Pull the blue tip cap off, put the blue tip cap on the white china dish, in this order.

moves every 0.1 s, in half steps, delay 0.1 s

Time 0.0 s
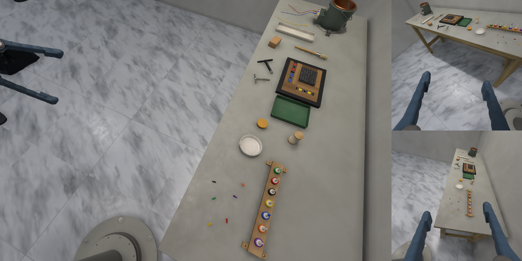C562 R495567207538557572592469476124e490576093 L411598341571566524505529404124e433512305

hold
L511496505508506502500
L529488514521516506500
L555478527541528511500
L578468540559540518500
L599462549576552524500
L617458552587562529500e583530398
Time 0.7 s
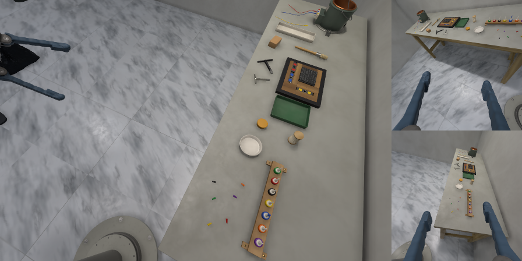C562 R495567207538558572592469476124e490576093 L419594345571565527489549413124e442514295

L628458549597566534500e586542388
L636460542600568537500e585556382
L642462534601568541500e586576378
L647468525602568544500e583592375
L648474512601568548500
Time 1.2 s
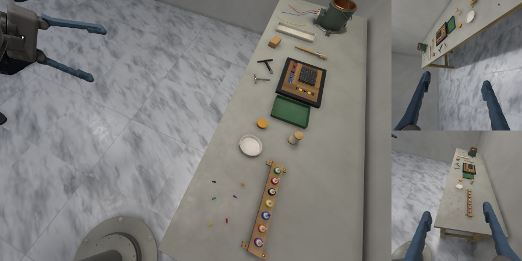C562 R495567207538558572592469476124e490576093 L444587354571561536446579472124e458525273

L649480500601568550500
L631486491588560544500
L598492489565546534500e540614422
L567498489545532524500e537652460
L549500488535524518500e531678485
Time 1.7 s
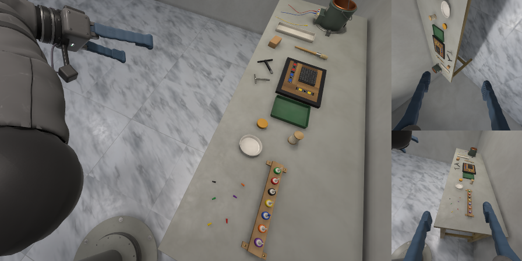C562 R495567207538558572592469476124e490576093 L469583354569558543428556541124e468547254

L545504487531522516500e520672493
L545502485529520516500e507646496
L543502487529520516500e499622496
L559504481539530523500e489640493
L581508468557544534500e473678493
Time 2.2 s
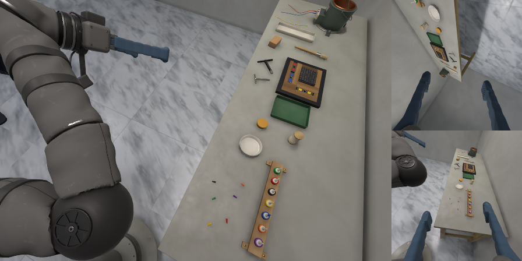C562 R495567207538557572592469476124e490576093 L477583351568558545429537560124e470576253

L607514450574558547483e449716503
L619522432586568556500e422734527
L625530419591574562466e399730560
L621538410592578566500e387700584
L617546401592582568482e399652570
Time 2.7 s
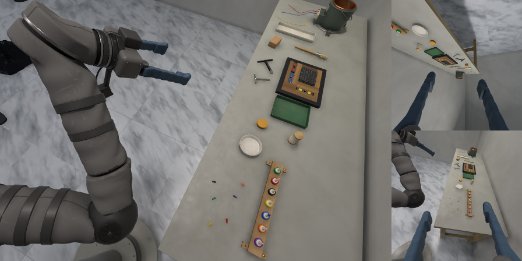C562 R495567207538557572592469476124e490576093 L497586341567557548456477587090e457617258

L611552395592584568500e420604545
L603552393592584568482e438572523
L597552393590584565500e450552516
L590552394590584565481e460540518
L587554391590586565500e465532522
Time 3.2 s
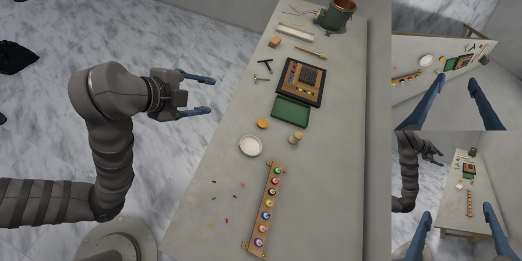C562 R495567207538557572592469476124e490576093 L517595321567558547524423560052e445632265

L583554390592586566481e472524526
L580558387592588566500e480516530
L578558386592588566500e485508531
L574562385590588565500e493500533
L572564387587586562500e501494529
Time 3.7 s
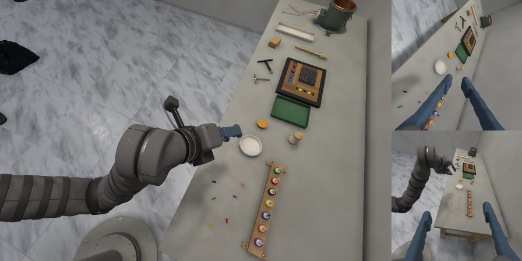C562 R495567207538558572592469476124e490576093 L533606299567559545572433482023e441636270

L568566386582582559500e507488520
L566568385571576552500e512488507
L565568387561566543500e515486491
L563572388547554535500e517490476
L563574388535542526500e517492459
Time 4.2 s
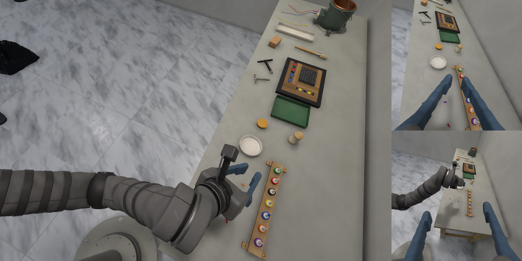C562 R495567207538558572592469476124e490576093 L546620276567562541562484424023e443633271

L561572396523532516500e516494448
L556570405510520509500e513496443
L550566422503512505500
L544560437499508502500
L537552456
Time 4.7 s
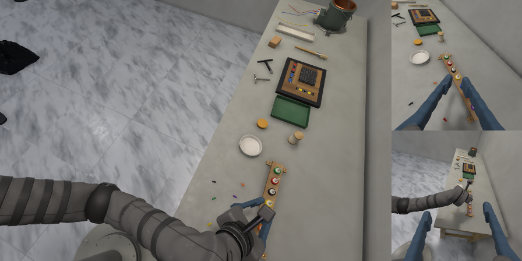C562 R495567207538558572592469476124e490576093 L556635257567564538549500413023e445632260

L529542475
L522530489498502499500
L511518497
L506508500
hold
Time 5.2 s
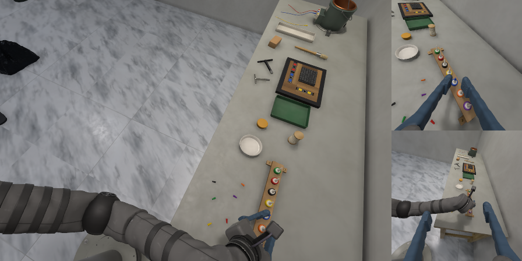C562 R495567207538557572592469476124e490576093 L561642253567565536547500412023e445632257

hold
hold
L507508506
L515518512501500498500
L523530516
L526536517
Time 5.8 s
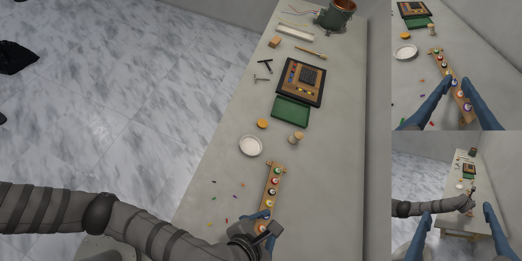C562 R495567207538557572592469476124e490576093 L562643254567565536547500412023e446632257

L526538517
L525538515
L522534512
L516530508
L511522507
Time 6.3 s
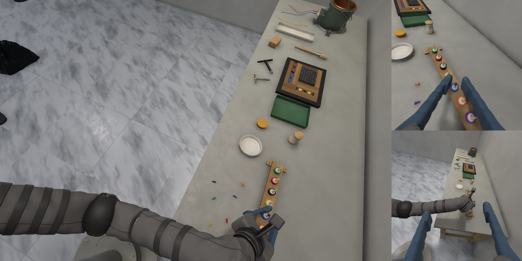C562 R495567207538557572592469476124e490576093 L567650257567564536547500412023e446631256

L507514506
hold
L502504501
hold
L500502500500500500477
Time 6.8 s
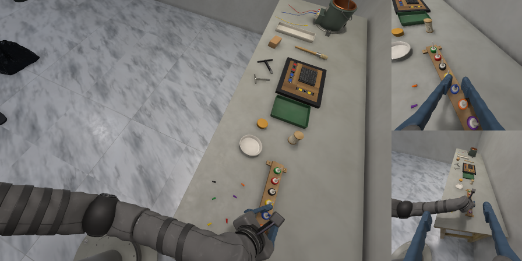C562 R495567207538557572592469476124e490576093 L569653258568564536547500412023e446631256

L500500500
hold
hold
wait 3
L500496500e504496507
L500492500
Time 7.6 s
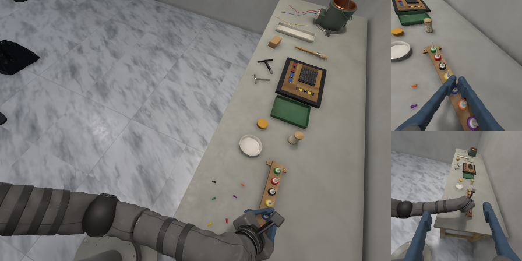C562 R495567207538557572592469476124e490576093 L569653258568564536547500412004e446631256

L500486500
L500480500
L500472500
L500468500
L500468500
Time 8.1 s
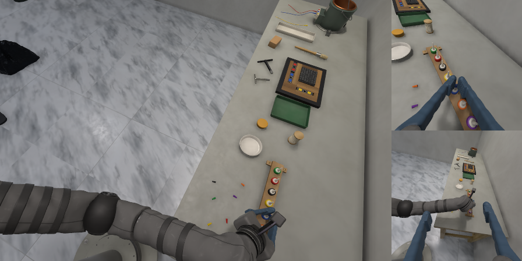C562 R495567207538557572592469476124e490576093 L569650258568564536547500412004e447630257

L500472500
L500478500
hold
hold
hold
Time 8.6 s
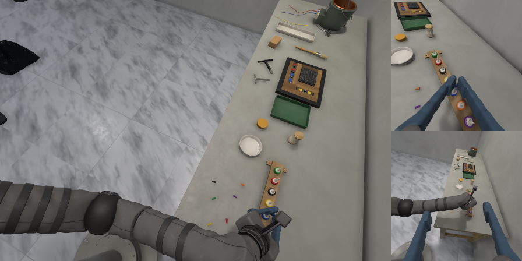C562 R495567207538557572592469476124e490576093 L569645258568564536547500412004e448629257

hold
L499498520
L499494543
L496494576500498500500e493504544
L495494598e489506555
L494498616501498498500e487508565
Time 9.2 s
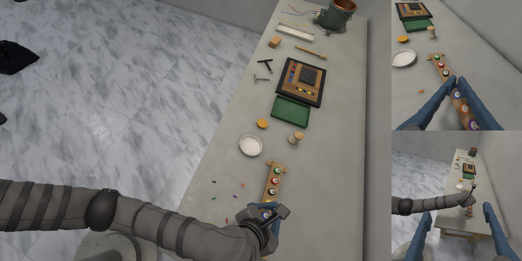C562 R495567207538557572592469476124e490576093 L568645264568564536548500412004e448629262

L495500627501498498500e483508566
L493508635e480508567
L493512637501498498500e481506565
L493518637501498498500e479504563
L493524637e478504558
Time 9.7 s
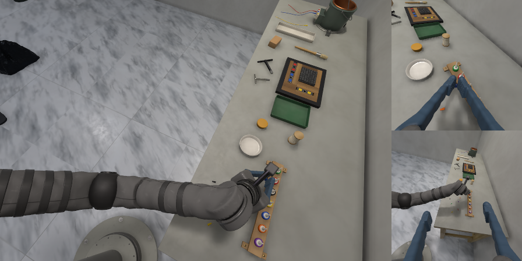C562 R495567207538557572592469476124e490576093 L568645289568564537549499413004e444631275

L494534633502498499500e479502555
L493542628
L492548614502498499500
L493550597501498498500
L496550571501498498500
